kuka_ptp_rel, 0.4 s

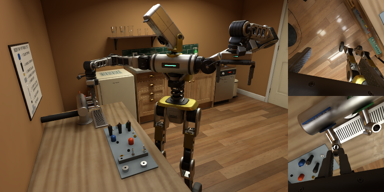R joints 89 98 -87 108 -89 92 -116, 317 -490 236, 0 0 -100, -81 -59 0, 14. L joints 1 118 19 108 124 -98 25, 330 374 423, 0 0 -100, 0 -100 0, 110. Torso joints 479. Base. Camera 1164 416 641, -81 -48 -34, -49 87 -5

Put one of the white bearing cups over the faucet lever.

R: PTP_REL {A1 0.76, A2 -0.23, A3 -5.62, A4 -0.14, A5 -1.55, A6 -4.61, A7 0.11}
R: GRIP(9.9)
L: PTP_REL {A1 0.00, A2 -0.11, A3 -0.05, A4 0.10, A5 -0.10, A6 0.05, A7 0.05}
